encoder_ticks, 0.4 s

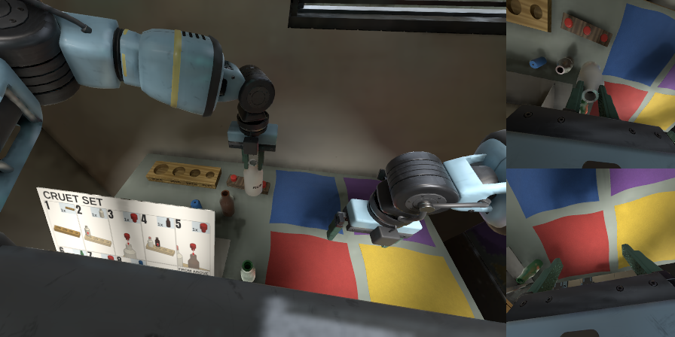R joints 126 49 -122 134 -91 69 -98, 331 -205 984, 0 0 -100, 0 -100 0, 110. L joints 128 16 -118 92 114 -69 66, 478 58 1038, -1 -1 -100, 0 -100 1, 27. Torso joints 486. Base. Head 8 48. Camera 132 10 1408, 66 9 -74, 14 -99 0
3483,2601,664,3573,1017,2837,930,110,3501,2227,708,3090,3340,1257,2798,27,486,0,0,2048,2139,2593

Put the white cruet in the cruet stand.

3486,2603,666,3576,1018,2839,931,110,3509,2323,693,3062,3336,1224,2682,21,485,0,0,2048,2138,2593
